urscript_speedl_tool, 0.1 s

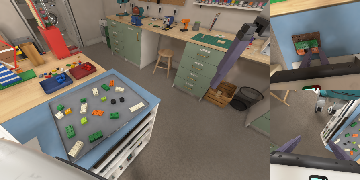R 269 180 183, 0 100 0, -94 0 34, 128. L -753 538 65, 0 100 0, 71 0 71, 30. Base. Head 20 45. Camera 1368, 0 71 71, 100 0 0

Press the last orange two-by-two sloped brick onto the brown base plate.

speedl(in_tool([0.000, 0.000, 0.000, 0.00, 0.00, 0.00]), a=5) # right
rq_move(0) # right
speedl(in_tool([-0.002, -0.001, 0.024, 0.00, 0.00, 0.00]), a=5) # left
rq_move(255) # left
set_base([0.000, 0.000, 0.00])
set_head([0.00, 0.00])
